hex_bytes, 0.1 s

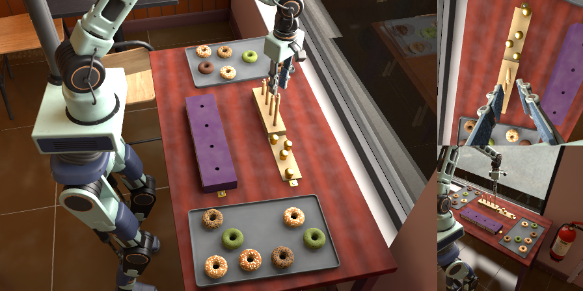R 167 907 998, -1 100 0, -76 0 -65, 30. Base. Camera 1113, -1 76 64, 100 1 0

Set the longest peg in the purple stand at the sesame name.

8107EB866800800800C93800800800
